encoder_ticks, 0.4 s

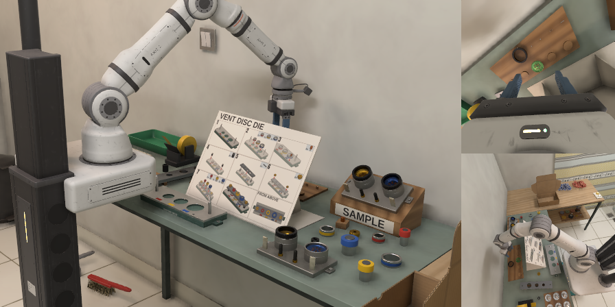R joints 16 40 90 0 50 10, 628 -167 188, -1 0 -100, -44 -90 0, 70. Torso joints 572. Base. Camera -839 -1476 740, 65 69 -30, 73 -68 2
2235,2509,3071,2049,2621,2156,70,572,0,0,2048

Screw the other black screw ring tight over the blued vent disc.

2185,2595,3040,2047,2563,2005,70,572,0,0,2048
